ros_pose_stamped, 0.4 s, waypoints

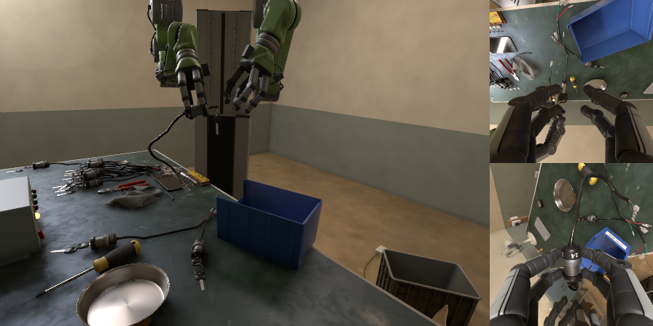R 537 50 334, 61 32 -72, -76 -2 -65, 23, tips 18 -19 146, 18 20 146, -18 22 146, -18 -21 146. L 511 153 351, 29 -38 -88, 78 63 -2, 33, tips 18 25 147, 18 -24 147, -18 -23 147, -18 23 147. Camera 1193 239 416, -95 -9 -31, -10 99 5
right_pose: {position: {x: 0.5370, y: 0.0502, z: 0.3340}, orientation: {x: -0.701, y: 0.608, z: -0.136, w: 0.347}}
right_gripper: {position: 0.0232}
right_thumb: {thumb_x: 0.0185, thumb_y: -0.0193, thumb_z: 0.1463}
right_index: {index_x: 0.0184, index_y: 0.0199, index_z: 0.1462}
right_middle: {middle_x: -0.0184, middle_y: 0.0223, middle_z: 0.1457}
right_ring: {ring_x: -0.0184, ring_y: -0.0207, ring_z: 0.1460}
left_pose: {position: {x: 0.5106, y: 0.1529, z: 0.3509}, orientation: {x: 0.415, y: 0.876, z: -0.113, w: 0.218}}
left_gripper: {position: 0.0327}
left_thumb: {thumb_x: 0.0184, thumb_y: 0.0250, thumb_z: 0.1467}
left_index: {index_x: 0.0184, index_y: -0.0237, index_z: 0.1467}
left_middle: {middle_x: -0.0184, middle_y: -0.0235, middle_z: 0.1466}
left_ring: {ring_x: -0.0184, ring_y: 0.0231, ring_z: 0.1466}

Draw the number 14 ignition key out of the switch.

right_pose: {position: {x: 0.5388, y: 0.0396, z: 0.3225}, orientation: {x: -0.623, y: 0.669, z: -0.133, w: 0.383}}
right_gripper: {position: 0.0085}
right_thumb: {thumb_x: 0.0185, thumb_y: -0.0077, thumb_z: 0.1421}
right_index: {index_x: 0.0184, index_y: 0.0030, index_z: 0.1395}
right_middle: {middle_x: -0.0184, middle_y: 0.0073, middle_z: 0.1411}
right_ring: {ring_x: -0.0184, ring_y: -0.0056, ring_z: 0.1406}
left_pose: {position: {x: 0.5192, y: 0.1470, z: 0.3601}, orientation: {x: 0.012, y: 0.971, z: -0.199, w: 0.134}}
left_gripper: {position: 0.0369}
left_thumb: {thumb_x: 0.0184, thumb_y: 0.0268, thumb_z: 0.1466}
left_index: {index_x: 0.0184, index_y: -0.0264, index_z: 0.1466}
left_middle: {middle_x: -0.0184, middle_y: -0.0262, middle_z: 0.1465}
left_ring: {ring_x: -0.0184, ring_y: 0.0256, ring_z: 0.1466}
